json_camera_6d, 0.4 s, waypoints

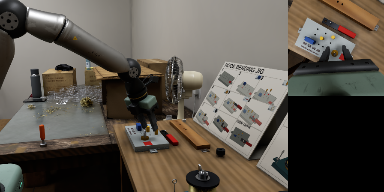R 20 107 951, 30 85 43, 72 9 -69, 41. Base. Camera 374, -1 -98 -21
{"arm": {"position": [0.020, 0.107, 0.951], "rotation": [0.624, -0.520, 0.584, 0.721, 0.093, -0.687], "gripper": 0.041}, "base": [0.000, 0.000, 0.000]}

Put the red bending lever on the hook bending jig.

{"arm": {"position": [0.058, 0.104, 0.970], "rotation": [0.226, -0.408, 0.884, 0.966, -0.025, -0.259], "gripper": 0.031}, "base": [0.000, 0.000, 0.000]}
